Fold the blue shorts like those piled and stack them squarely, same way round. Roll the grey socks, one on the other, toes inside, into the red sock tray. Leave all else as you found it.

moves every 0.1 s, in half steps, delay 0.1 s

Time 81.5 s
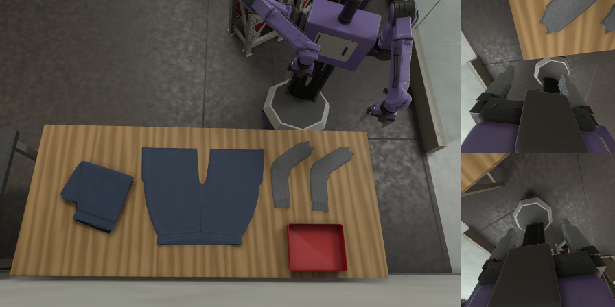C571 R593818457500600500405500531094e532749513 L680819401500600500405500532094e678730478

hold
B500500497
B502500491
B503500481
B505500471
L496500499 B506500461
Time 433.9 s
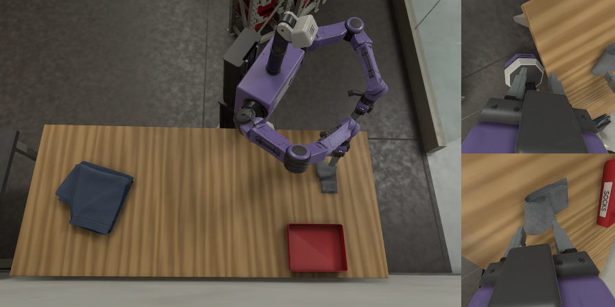C571 R635848361493591460483459410056e573772339 L671851420482594471450466421045e661797517

R501512513487498503500
R503514513485498502500
R503516513483496502500e528504528
R503518511481496503504
R501520511481496503500
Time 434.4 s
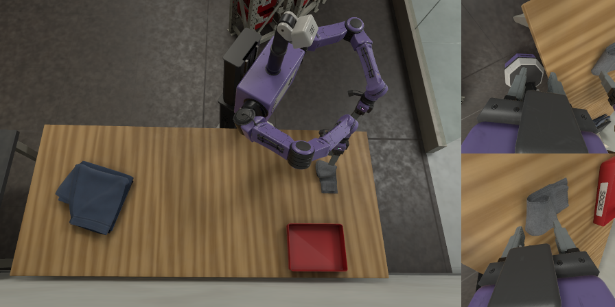C571 R636850364492587451485451414065e579772344 L671852420482594471450466421045e661797517

R502522509479498503500
R501522504479498503500
R500522500481496503500
R499524498483496502500
R499524496483498502503
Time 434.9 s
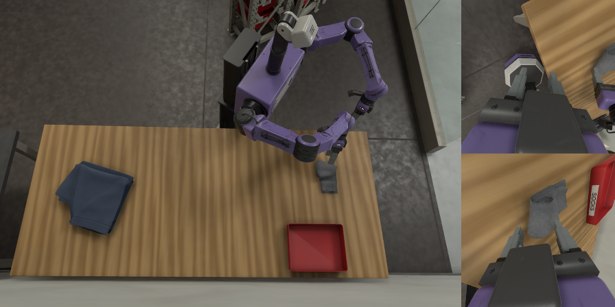C571 R636855365491579439488438422065e584773351 L671852420482594471450466421045e661797517

R499524496485498502500e518516519
R501522496487498501500
R500520494489498501500
R500518494489498501500
R497512487
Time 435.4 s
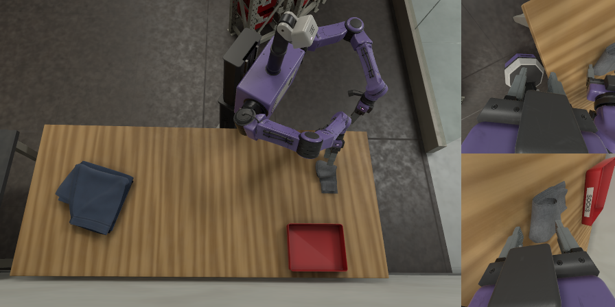C571 R636860364491572432490431428068e588776355 L671852420482594471450466421045e661797517

R498508483496500501497
R497504479
R496506476500500500495
R496508474
R497508481500500500493
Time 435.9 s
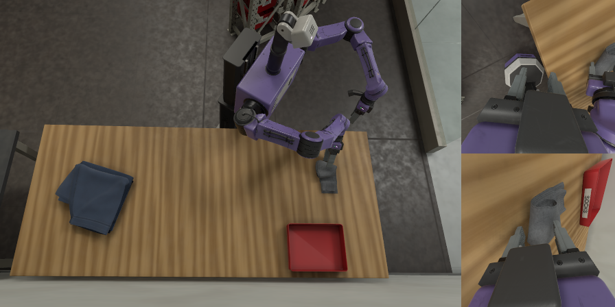C571 R636861360491571430491429430060e587776354 L671851420482594471450466421045e661797518

R499508481
R498508485500500500490
R498510483500500500490e495510486
R499510487500500500490e497510489
R498510491500500500490e498510491
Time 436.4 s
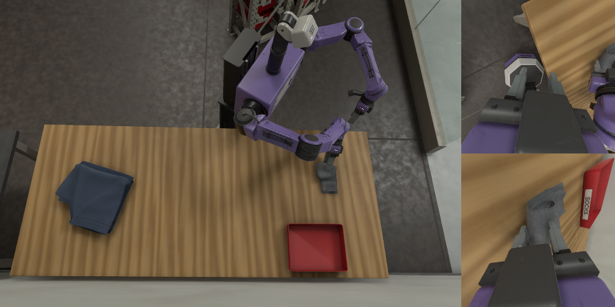C571 R635863357491571430491429430034e586778351 L671852420482594471450466421045e661797517

R500508494500500500492e499506496
R499508496e499506496
R499508496500500500493
hold
R499506498500500500492
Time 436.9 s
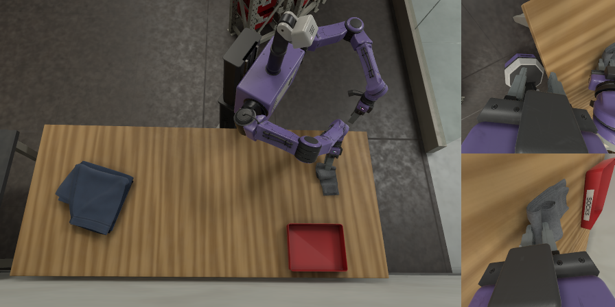C571 R635865356491571430491429430019e586779351 L671851420482594471450466421045e661797517

hold
R500502498500500500493
hold
R500502498500500500495
R500502498500500500495
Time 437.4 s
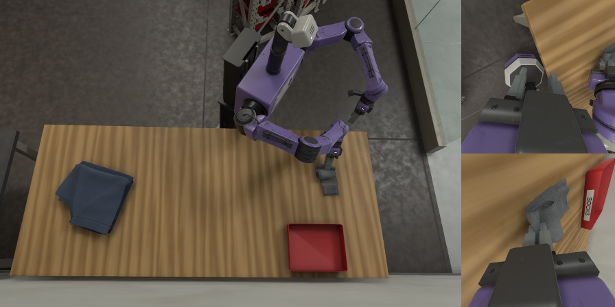C571 R635865356491570430491429430010e586779351 L671851420482594471450466421045e661797517

R500502498500500500495
hold
hold
R498502500
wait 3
R500500508504500499500
R500500516506500500500
R500498527511498499500
R499496531513498499500
R500494533515498498500
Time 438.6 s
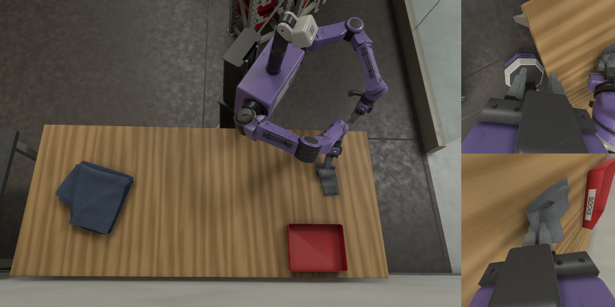C571 R635865358491573432491431428010e586778351 L671852420482594471450466421045e661797517

R500494533515498498500e494500490
R501496531517498498500e491504485
R500496533519498499500e490504483
R501494531523498498500e486502480
R501492531525498498500e482502475
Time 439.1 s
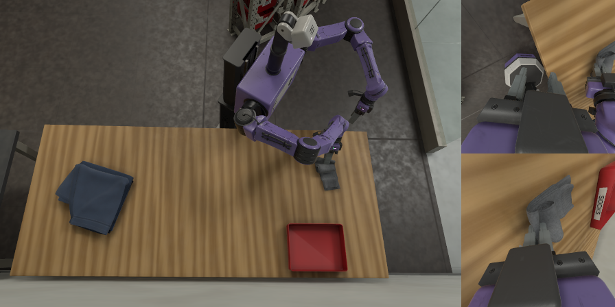C571 R635863365493580441491440420010e584778348 L671852420482594471450466421045e661797517

R499490531528498497500e480504472
R499490529530498497500e479508470
R500490525530498497500e474510465
R500490518532498498500
R499488512533498498500
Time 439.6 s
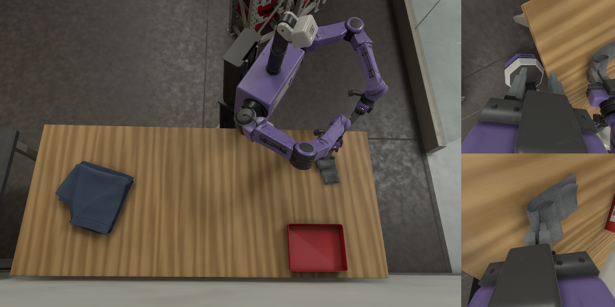C571 R635862371496590457491457410010e579779342 L671851420482594471450466421045e661797517

R501486504536498497500
R500484498536498497500
R502482492538498497500
R500482490538498497500e448528452
R501484486538498497500
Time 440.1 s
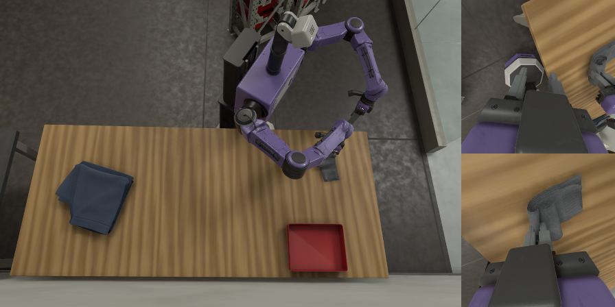C571 R635859371498598481492481402010e570783333 L671851420482594471450466421045e661797518

R500486484538498497500
R501488480540498498500
R501490480540496498500
R501494480540496498500
R499494477540496498500
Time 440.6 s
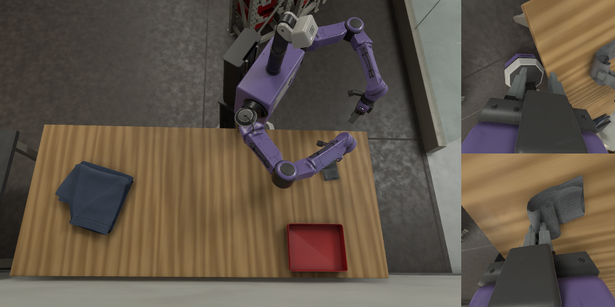C571 R635856368500600508494508400010e561789325 L671851420482594471450466421045e661797518

R500496475540496498500
R500496473538496497500e466538481
R501496471537496499500
R499496471537496499500
R499496469537496499500
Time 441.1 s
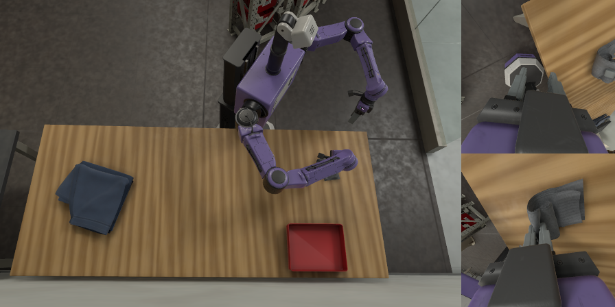C571 R635855363501594534497534406010e554796322 L671851420482594471450466421045e661797518

R501496469537496499500
R501496471535496499500
R501498471533496500500
R499502471531498499500
R499506469529498499500
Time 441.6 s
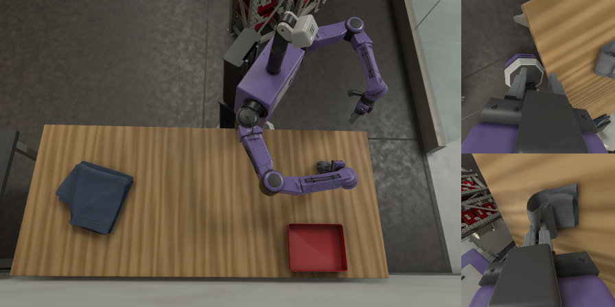C571 R635854357500583556500556417010e552800321 L671852420482594471450466421045e661797517

R499510469529498501500
R501512471527496500500
R502514476527496500500
R501512478525496500500
R501512480522498501500
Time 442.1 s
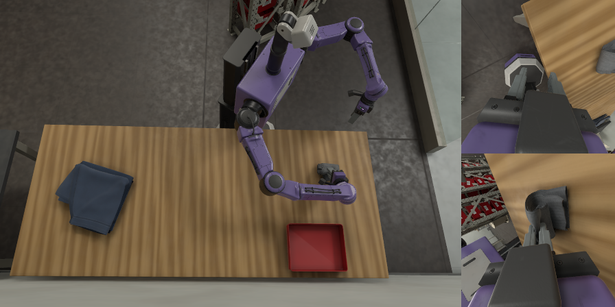C571 R636856351498570571502571430010e555805322 L671851420482594471450466421045e661797517

R500512482520498501500
R502512484518498500500
R501512486516498500500
R501512488515498500500
hold
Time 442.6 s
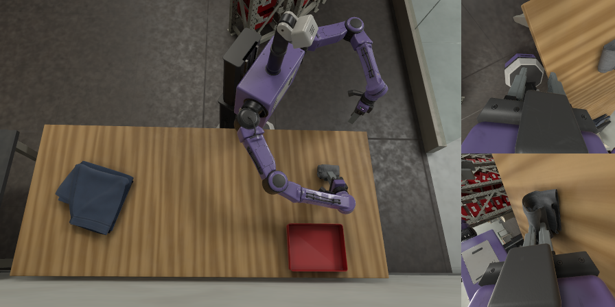C571 R636859347497560580502580440010e558809324 L671851420482594471450466421045e661797517

hold
R500502500
hold
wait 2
R502502499
R507504498500498500500
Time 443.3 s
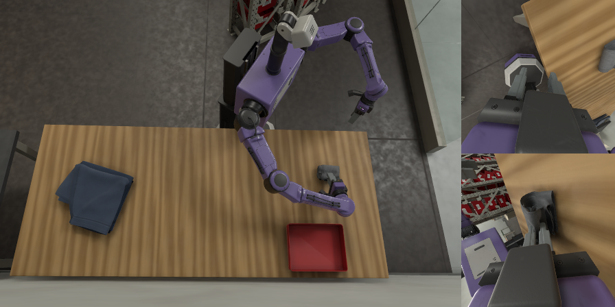C571 R636860346497558582503582442010e559810325 L671852420482594471450466421045e661797517

R510506494500496500500
R512506493500494500500
R514506493
R512504495500496500510
R508500500
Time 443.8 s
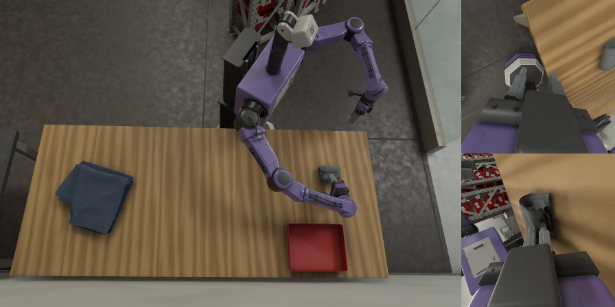C571 R638861345494558582504582443010e564810328 L671852420482594471450466421045e661797517

R503496503
R500492506
R500490506500500500508e490504498
R499490506e493506496
R500492502e500504498
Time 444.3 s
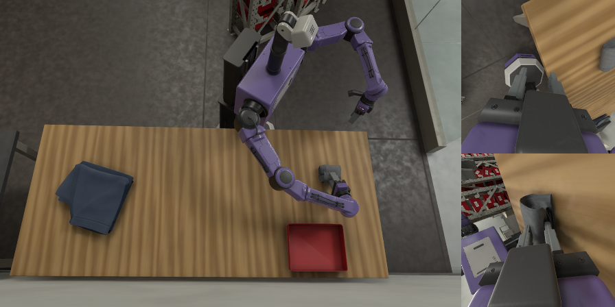C571 R639860346494558581505582443028e565811328 L671852420482594471450466421045e661797517

R500490490
R502486476500500500504
R502480466
R503478464500500500503
R503476470496500499500
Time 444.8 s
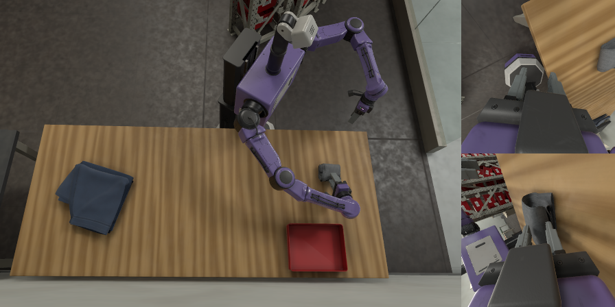C571 R639857342494558581505582443035e567809329 L671851420482594471450466421045e661797517

R501476480490500500505
R501472488482502500500
R498470491478502499505
R500468492474502498500
R500468492472500497505
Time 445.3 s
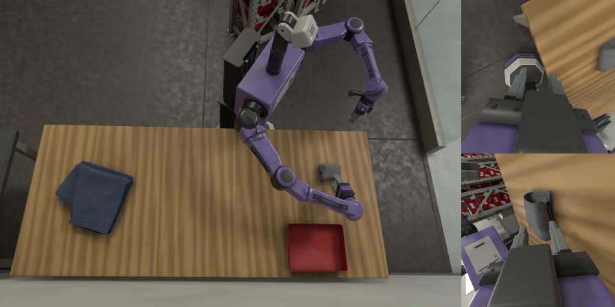C571 R639852338494565576505576435045e564804327 L671851420482594471450466421045e661797517

R500468492472500497500
R500472494471502499506
R498478493469502499500
R498484493469502499505
R497488495470500497500
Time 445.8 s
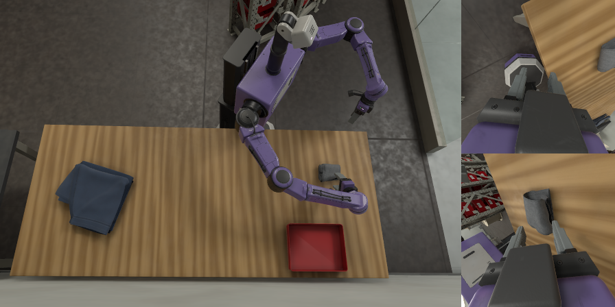C571 R639846337496579561505561421061e560797324 L671852420482594471450466421045e661797517

R498492500469500499505e481484493
R499496504469500499500
R500496508467502498505
R499498514469502499500
R498496518469500499505
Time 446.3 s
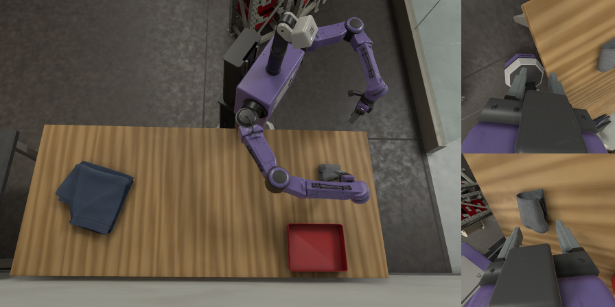C571 R639845337497591542505542409071e556793323 L671851420482594471450466421045e661797517

R497498522471500499500
R498498524472500497504
R498500526472500497500
R497498528474500498504
R497498530474500498500
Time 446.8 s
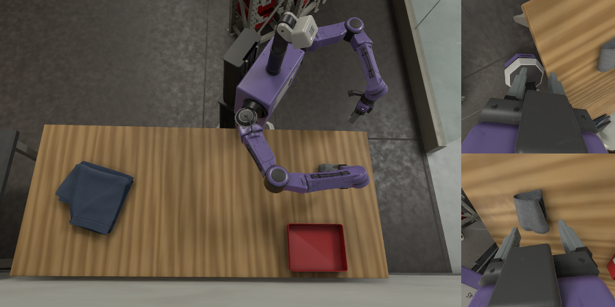C571 R638845342499598522505522403084e555789323 L671852420482594471450466421045e661797517

R499498531476500498504
R499498529478500499500e507490504
R500500527480502499500
R498500524482502500500
R499500522484500500500
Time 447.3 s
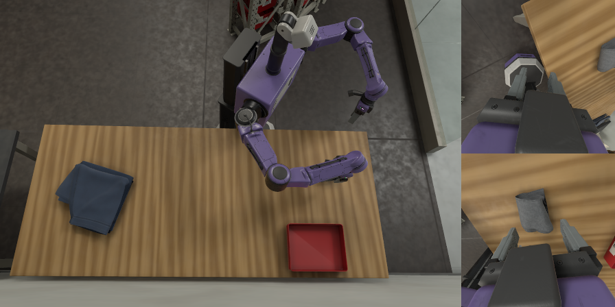C571 R638845348500600506504506400088e557786324 L671851420482594471450466421045e661797517

R498498516
R498500510496500501503
R499500504498500500500
hold
hold
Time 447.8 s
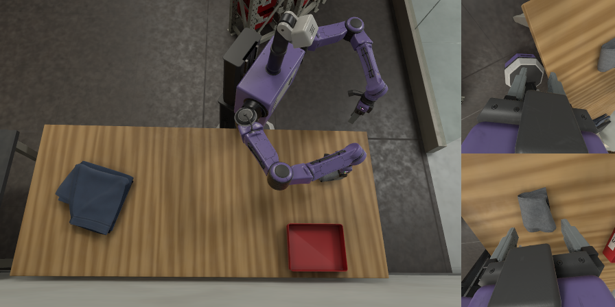C571 R638845350500600500504500400091e558785324 L671852420482594471450466421045e661797517

hold
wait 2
R502506500
R505514503500498500500
R507524504500496500500
R509530504500494500503
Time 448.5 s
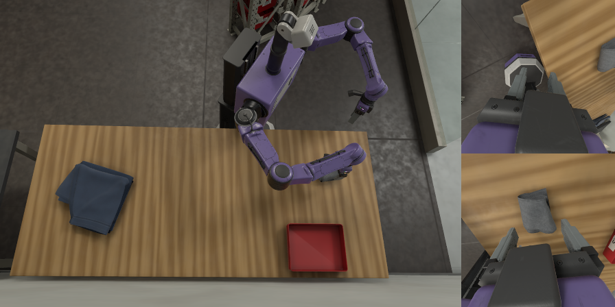C571 R639846351500600500505500400091e559785325 L671851420482594471450466421045e661797517

R509534504502494500500
R509536504500494500500
R506540501500494500500
R504542501e506528500
R502544500e504528499
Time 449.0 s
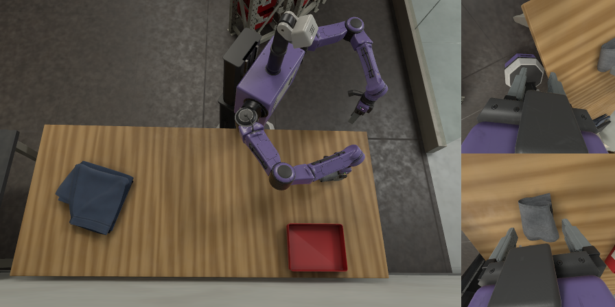C571 R640854351500600500509500400094e561789325 L671852420482594471450466421045e661797517

R501544502
R500542500
R500540500500498500500
R500536500
R500530500500498500492
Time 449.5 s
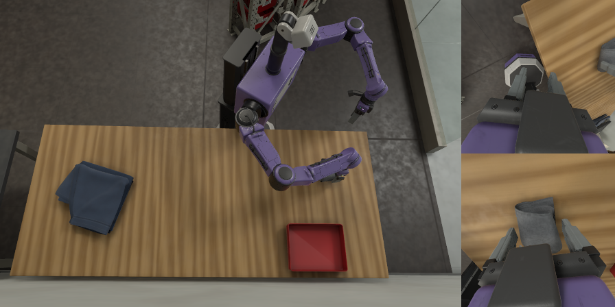C571 R640862351500600500510500401094e562793325 L671851420482594471450466421045e661797517

R500520502
hold
hold
hold
R500500500500500500492
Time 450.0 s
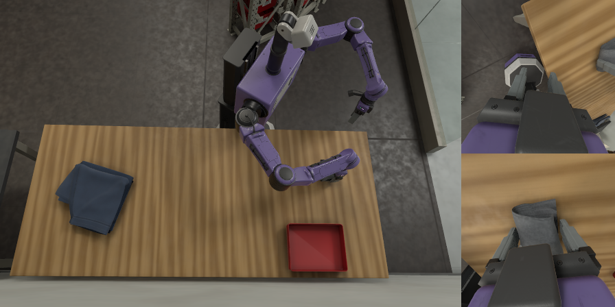C571 R640865352500600500511500401086e562794325 L671851420482594471450466421045e661797517

hold
R500500500500500500490
R500500500500500500490
R500498500500500500490
R500496500500500500490
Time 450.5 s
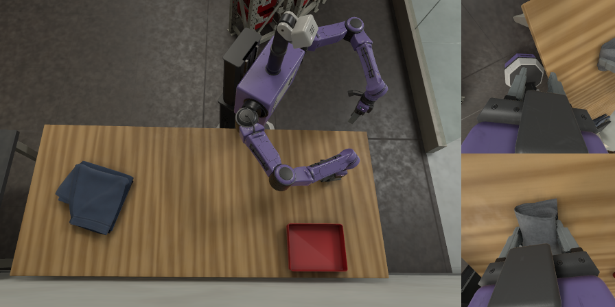C571 R640865352500600500511500401058e562794325 L671851420482594471450466421045e661797517

R500494500500500500493
R500494500
R500492500500500500492
R498492500
R498490500500500500493
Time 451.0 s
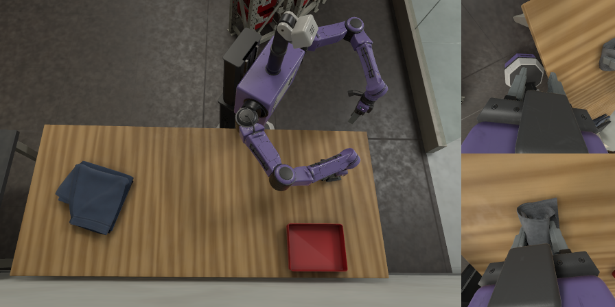C571 R640864352500600500511500401044e562794325 L671852420482594471450466421045e661797517

R500492500
R500492500500500500496
hold
R500496500
hold
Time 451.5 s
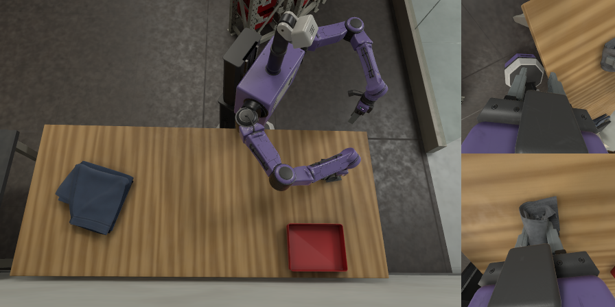C571 R640862352500600500511500401033e562793325 L671852420482594471450466421045e661797517

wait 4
R500492500
R500484500498500500500
R499474498496502499500e498492500
R499468498
R499464498496500499500
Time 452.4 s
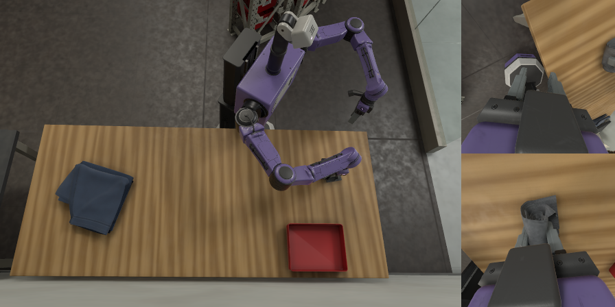C571 R640859351500600499510499401033e562791325 L671852420482594471450466421045e661797517

R499462498496500499500
R499462498
R499462498496500501500
R500468500496502501500
R500472498
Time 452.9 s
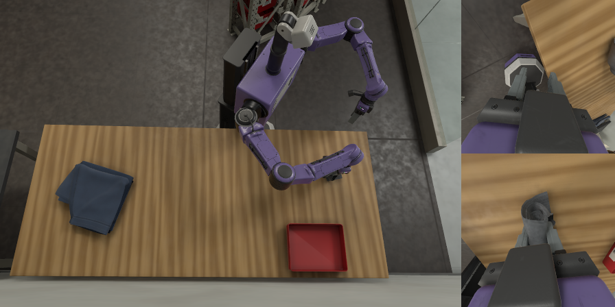C571 R640852351500600496510496401033e561787326 L671851420482594471450466421045e661797517

R500482500
hold
hold
hold
hold
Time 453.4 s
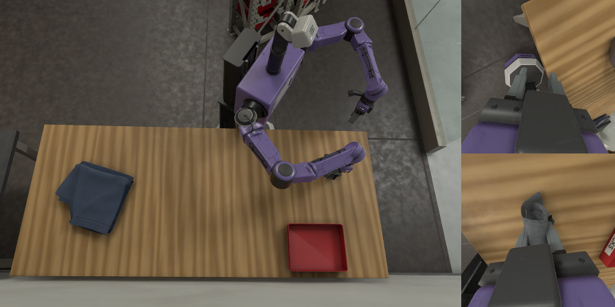C571 R640849351500600495509495401033e561786326 L671852420482594471450466421045e661797517

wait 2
R499484498e498498500
R497468495498500500500e494492499
R497454489
R495448486498502500500
R494446482
